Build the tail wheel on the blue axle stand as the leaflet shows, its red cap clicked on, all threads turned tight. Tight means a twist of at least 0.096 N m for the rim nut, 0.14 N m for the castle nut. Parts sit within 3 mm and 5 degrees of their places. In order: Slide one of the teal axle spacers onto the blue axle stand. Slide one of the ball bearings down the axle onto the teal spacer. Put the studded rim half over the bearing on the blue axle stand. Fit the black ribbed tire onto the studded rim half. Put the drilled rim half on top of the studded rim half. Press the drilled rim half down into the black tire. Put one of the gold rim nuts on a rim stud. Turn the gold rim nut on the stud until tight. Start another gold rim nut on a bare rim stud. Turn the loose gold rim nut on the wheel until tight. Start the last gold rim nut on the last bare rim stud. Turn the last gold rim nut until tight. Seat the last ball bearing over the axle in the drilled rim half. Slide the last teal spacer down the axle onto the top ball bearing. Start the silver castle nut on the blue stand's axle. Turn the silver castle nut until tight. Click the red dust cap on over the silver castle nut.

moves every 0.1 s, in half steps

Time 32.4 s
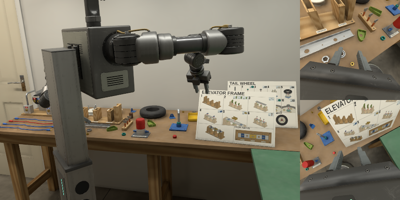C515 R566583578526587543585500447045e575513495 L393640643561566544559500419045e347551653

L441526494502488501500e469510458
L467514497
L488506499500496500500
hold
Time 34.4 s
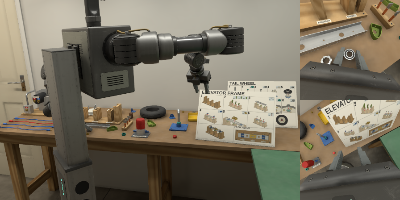C515 R566583578526587543585500447045e575513495 L395656651558566547563500422034e345558646

L500500500500500500490
hold
hold
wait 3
L510474497500502500500
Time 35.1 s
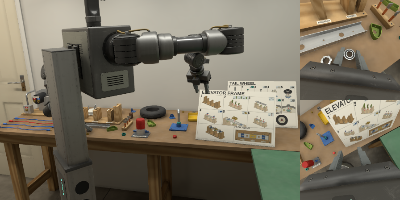C515 R566583578526587543585500447045e575513495 L395655651558566547563500422034e345558646

L525450497500508500500
L558434497500524500500
L591432495501540498500
L615436494501546498500
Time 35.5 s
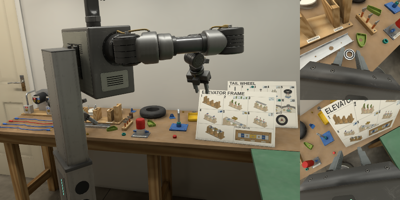C515 R566583578526587543585500447045e575513495 L408642650566566536547501412034e348548655

L626446492498542499500
L630456493498538499500
L630462490498534499500
L631466492500528500500
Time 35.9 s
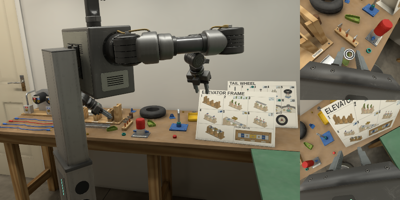C515 R566583578526587542585500447045e575513495 L434634648573566518524500403034e355541664

L631470492500524500500
L632472495500520500500
L632476495500518500500
L633478493500514500500
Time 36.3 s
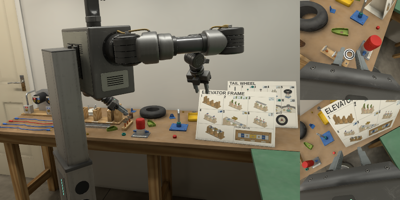C515 R566583578526587542585500447045e575513495 L461629646575566508510500401034e362546667

L632478495500510500500
L632480495498506499500
L632482495
L632484495500500500500
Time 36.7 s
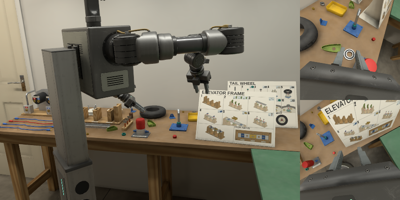C515 R566583578526587542585500447045e575513495 L489625645575565505507500400034e376560668

L635484494502496501500e617560503
L630486493500492500500
L630486493500488500500
L625488494500482500500
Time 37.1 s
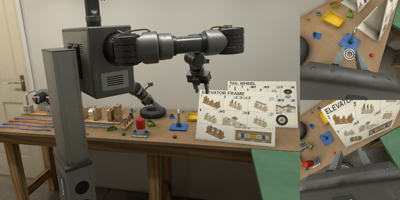C515 R566583578526587542585500447045e575513495 L516622644575566510513500401034e401572667

L615488494500478500500
L592492496500480500500
L565494498500484500500
L534496499
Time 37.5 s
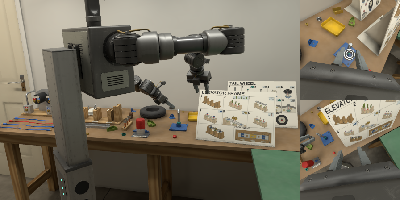C515 R566583578526587543585500447045e575513495 L533621643573566519526500403034e421579662

hold
hold
L497500500500500500500
hold
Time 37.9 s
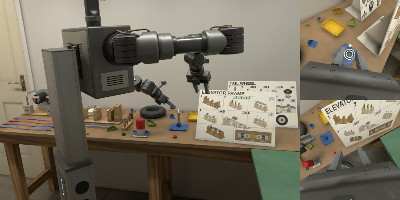C515 R566583578526587543585500447045e575513495 L534621643573566520526500403034e423580661

hold
hold
hold
hold
L522500507
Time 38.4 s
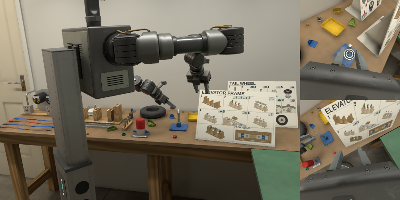C515 R566583578526587543585500447045e575513495 L534621643573566520526500403034e423580661

L544500512
L548502513
L540506511
L521510506
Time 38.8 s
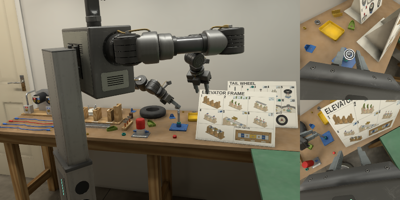C515 R566583578526587542585500447045e575513495 L542622645573566520526500403034e430579660

L506514502
L497518500
L498524499
L501540498
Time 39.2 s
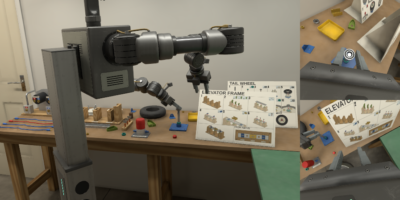C515 R566583578526587543585500447045e575513495 L543625646573566520526500403034e430580659

L501558498
L498568499
L497570500
L500564500
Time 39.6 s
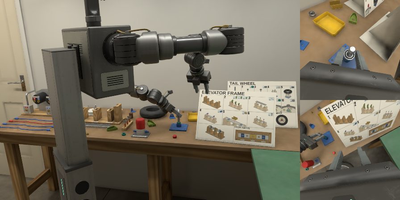C515 R566583578526587543585500447045e575513495 L543638646573566520526500403034e430584655

L500548500
L498528499
hold
hold
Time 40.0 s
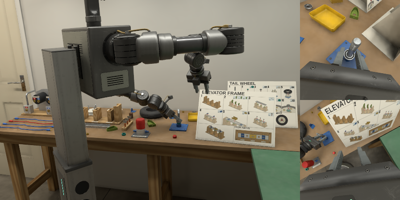C515 R566583578526587543585500447045e575513495 L543645646573566520526500403033e431586653

hold
L500500500500500500514
hold
hold
hold
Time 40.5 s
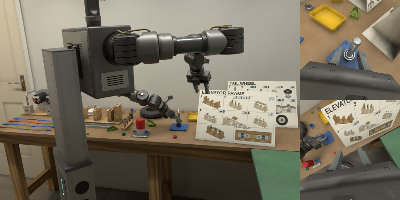C515 R566583578526587543585500447045e575513495 L543645646573566520526500403048e431586653

hold
hold
L485486496
L471472492
L457462489
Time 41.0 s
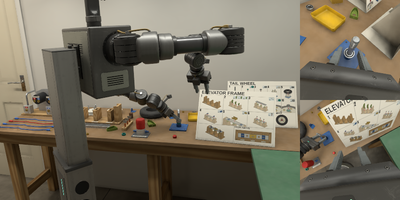C515 R566583578526587543585500447045e575513495 L540643645573566520526500403047e428585654

L452458493500498500500
L445458521499492502500
L439460554499486502500
L427468583499480502500
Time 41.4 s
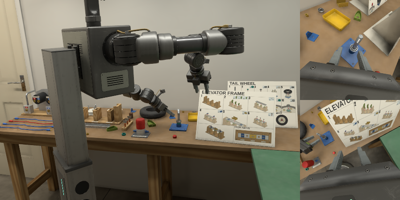C515 R566583578526587543585500447045e575513495 L529634649571566523531500405047e418581660

L415478591499476502500
L407482595499472502500
L404484595500472500540
L403488594502470501540
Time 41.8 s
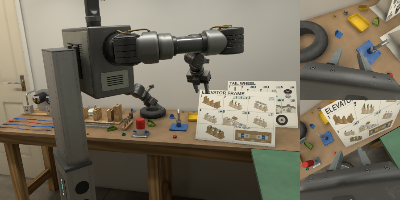C515 R566583578526587543585500447045e575513495 L511630668565567535548500412053e402573667

L402490591500470503540
L402490588499468502540
L398492587500468500528
L393494584500466500500
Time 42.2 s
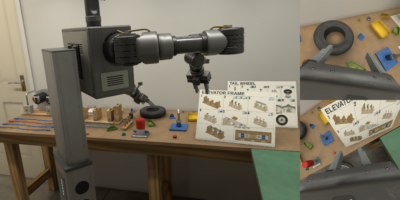C515 R566583578526587543585500447045e575513495 L491628687555568549566500425109e388564670

L389494583499464502500
L388494580499462502500
L388496577500462503500
L388498574500462503500
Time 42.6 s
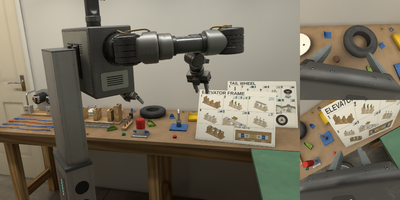C515 R566583578526587543585500447045e575513495 L468627703541568561583500445110e377553672

L386498573499458502500
L383498571500456500500
L381498567500454500500
L377498566499450502500
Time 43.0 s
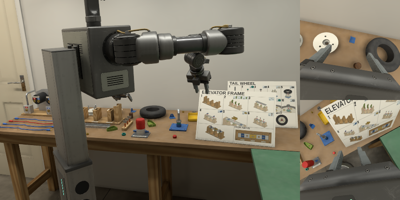C515 R566583578526587543585500447045e575513495 L444626718520569570596500472110e370544673

L376500563499446502500
L373502560499442502500
L376504557499440502500
L374506553499436502500
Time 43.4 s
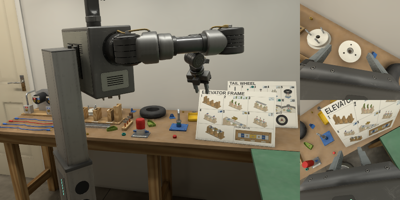C515 R566583578526587543585500447045e575513495 L418627731492569572599500512110e368540673

L378510549497432500500
L386512545498428499500
L395514539498428499500
L410518531499430502500
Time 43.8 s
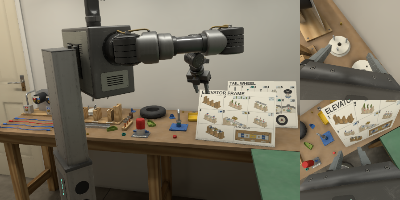C515 R566583578526587543585500447045e575513495 L394628741460570559582499557110e372547673

L421522522497432500500
L444530512497448500500
L464532507499468502500
L483522502500486500500
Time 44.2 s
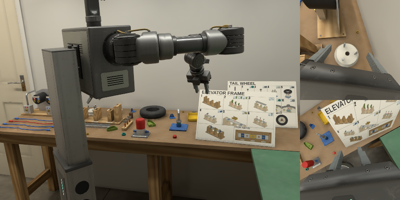C515 R566583578526587542585500447045e575513495 L381634745441571539556500583110e384556674

hold
L503500500500500500500
L503500500
hold
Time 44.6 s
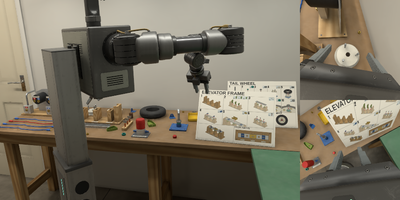C515 R566583578526587543585500447045e575513495 L381635745440571538554500584110e385556674

hold
hold
hold
L498526503
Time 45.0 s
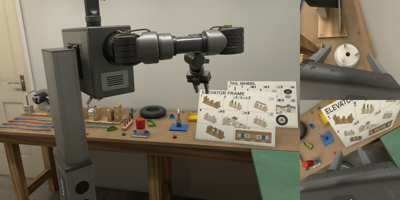C515 R566583578526587543585500447045e575513495 L381635745440571538554500584110e385556674

L493552505
L493564505
L493560505
L493552505
